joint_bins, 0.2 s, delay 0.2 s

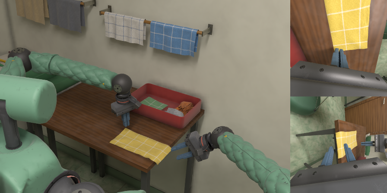R joints 112 67 -120 118 -31 56 8, 619 -226 47, -21 79 -57, -15 55 82, 34. L joints 103 39 -98 119 -86 83 149, 664 66 57, 8 -3 -100, -94 34 -9, 2. Torso joints 457. Camera -357 -710 903, 73 48 -48, 56 -83 2

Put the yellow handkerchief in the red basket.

111 132 136 127 150 119 109 78 127 127 128 127 127 128 127 14 128
